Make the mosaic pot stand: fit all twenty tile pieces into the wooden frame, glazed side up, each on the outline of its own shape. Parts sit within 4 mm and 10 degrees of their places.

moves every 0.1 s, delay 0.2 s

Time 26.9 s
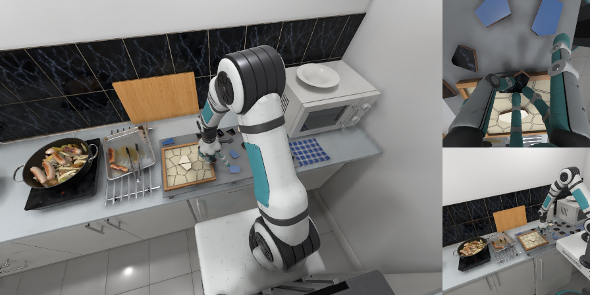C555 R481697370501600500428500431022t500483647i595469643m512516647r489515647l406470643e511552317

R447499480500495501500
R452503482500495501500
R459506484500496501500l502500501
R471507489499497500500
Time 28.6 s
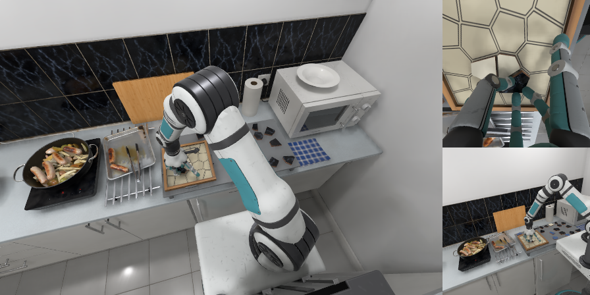C555 R449703359500600500436500423022t500483647i595469643m512516647r489515647l410470645e493560314

R502500499
hold
hold
Rt500508496m495494496
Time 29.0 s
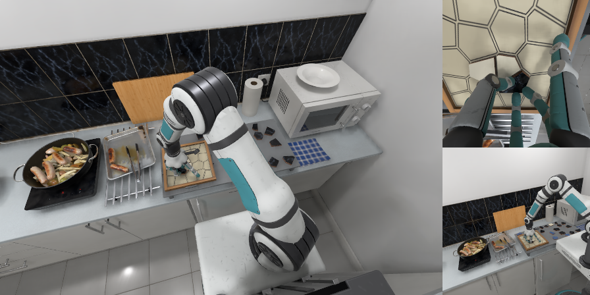C555 R449704359500600500436500423022t500483647i595469643m512516647r489515647l410470645e493560314

R501498500t500500498m500499498r501499498l494498497
R501497500t500486499i510497493m507510499r493510499l484495490
R501495499t500481500i514495489m512517500r488517500l485495490
R501492499t500479501i513495490m512517501r487517501l489496492
R502490499500501500500l491497493
R507488499500506500500i506498495r496505500l493498494
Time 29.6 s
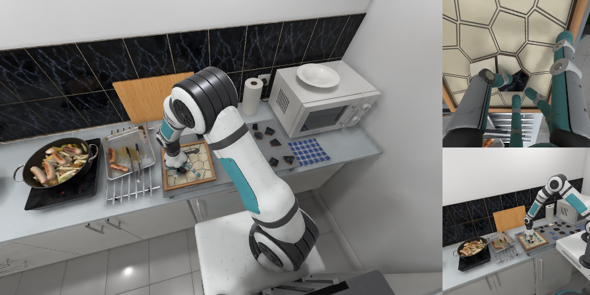C555 R449703359500600500436500423049t500467647i603467638m520527647r481526646l396466636e494559314

R514488500500512500500i504499496m501501500
R526491501500522500500i504499496
R537494502500531500500
R543496501500536500500i503499498
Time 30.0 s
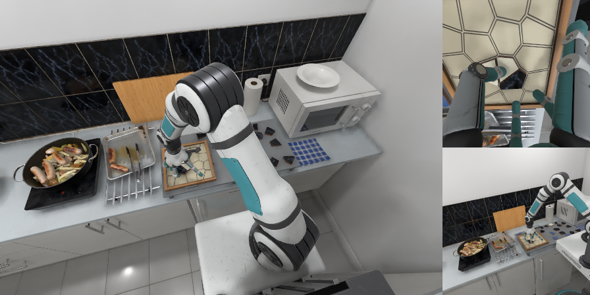C555 R453698359500600500427500432067t500458647i609464633m525534647r475533647l388464630e498555312

R544497501500538500500
R544497502500539500500i503499497
R544498502500539500500
R544499502500538500500
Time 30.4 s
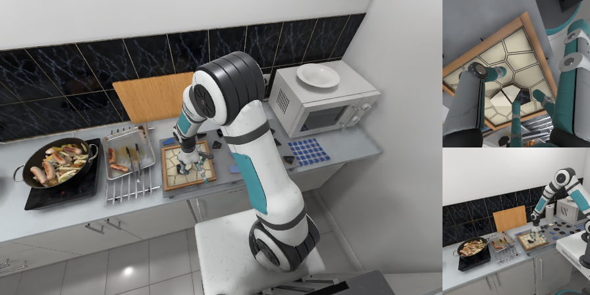C555 R471697360500600500402499479068t500458647i610464631m525534647r475534647l387463630e507551312

R544499501500538499500i501500499
R544499501500538499500
R544499502500538500500
R544502502500539500500
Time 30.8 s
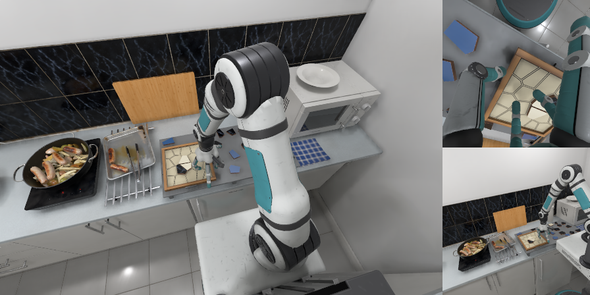C555 R489697361500600500407500536068t500458647i612463629m525534647r475534647l387463629e516548313

R544504501500538499500
R540506501500534499500
R534507501500529500500
R524507500500521500500
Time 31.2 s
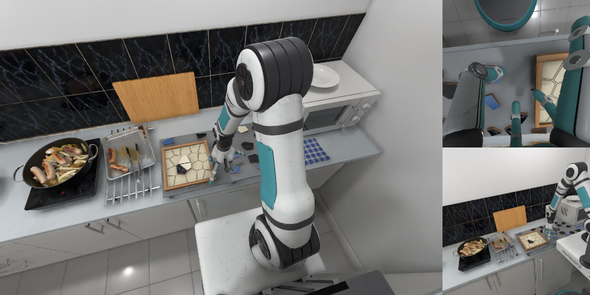C555 R507698362500600500441500581068t500458647i613463629m525534647r475534647l387463629e524547315

R515506500500513499500
R507504500500506499500
hold
R501499499
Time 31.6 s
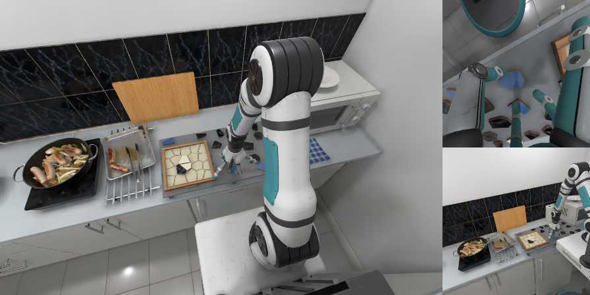C555 R516701362500600500466500594068t500458647i613463629m525534647r475534647l387463629e527548317

hold
R501500499t500503500m498498500r501499500
R501505499t500506500m496495500r503496500
R501510499t500509500m495493500r505493500
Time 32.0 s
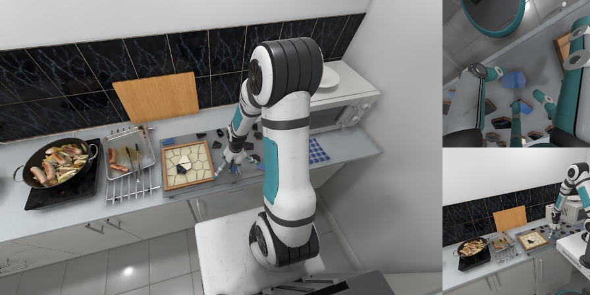C555 R516702362500600500466500594067t500458647i613463629m525534647r475534647l387463629e527548317

R501512500500501500500t500510500m494491500r507491500
R501511500t500511500m493491500r507491500
R501508499t500511500m493491500r507491500
R501504499t500506500m496495500r507491500
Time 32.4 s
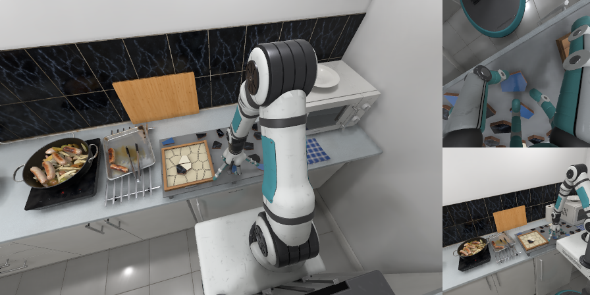C555 R516706362500600500467500594047t500469647i613463629m519526647r481526647l387463629e526551321

R500501499t500506499m496495499r503495499
Rt500504499m498497499r501498499
R501501499t500507497i497501502m496495497r503496497l501500501
Rt500509495i494502505m495493496r505494496l505502504
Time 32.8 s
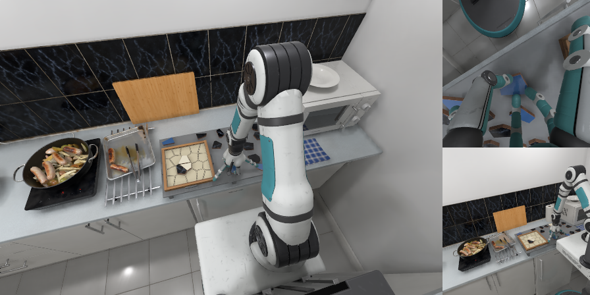C555 R516707362500600500467500594031t500477647i613463629m514520647r486519647l387463629e525552322

Ri494502505l508502507
Ri494502505l506502505
Ri494502505l506502505
R501498499i494502504l506502505
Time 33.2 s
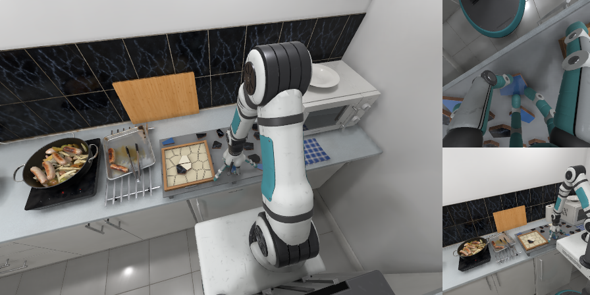C555 R516707362500600500467500594031t500477647i606466634m514520647r486519647l393465635e525552322

R501494499i494502504
R501488499i494502504l502501501
R500484499500499500500i493502504
R494482500500495500500i493502504l502501501
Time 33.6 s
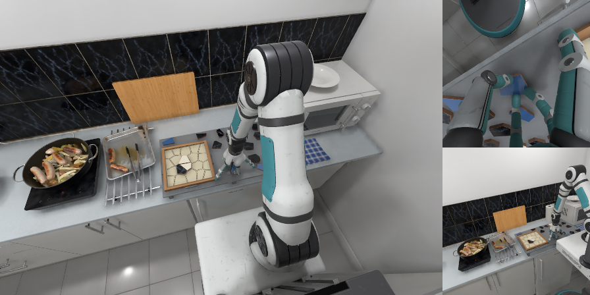C555 R516705362500600500467500594031t500477647i599468640m514519647r486519647l400467640e526550320

R485482503500489500500i494502504l504501503
R470486507500479500500i495502503l505502503
R456491511500469501500l503501502
R449494513500464501500l500500499
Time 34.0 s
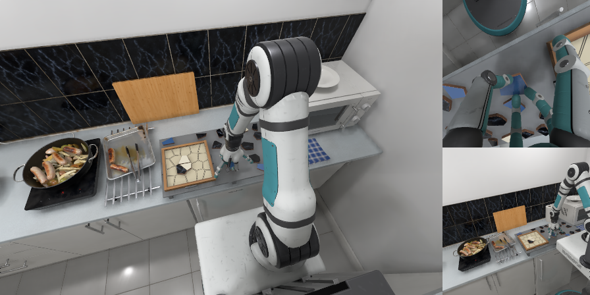C555 R509698364500600500451500587031t500477647i592470644m514519647r486519647l403469642e523547316

R447495512500463500500l501500500
R446496512500463500500
R446497512500462501500i499500500l504501502
R447498513500462501500
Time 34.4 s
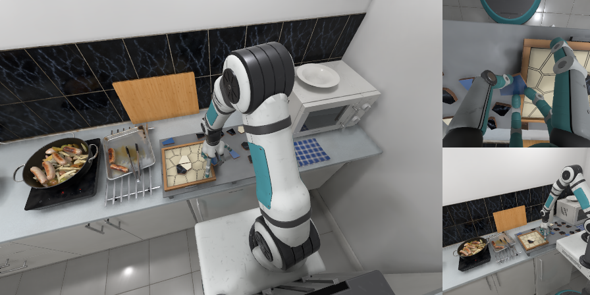C555 R486697370501600500413501549031t500477647i590471645m514520647r486519647l405469643e513551317

R447498513500463501500
R447498512500463501500l503501501
R447499512500462501500
R447500513501462501500
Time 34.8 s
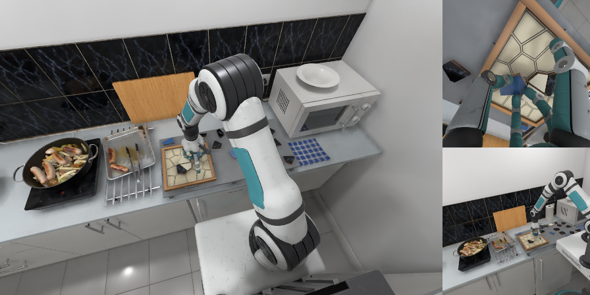C555 R463696376500600499400500494031t500477647i589471645m514520647r486519647l409470644e502558319

R448502513501463501500
R453504511500467501500
R460506509500471501500
R472506506500479501500
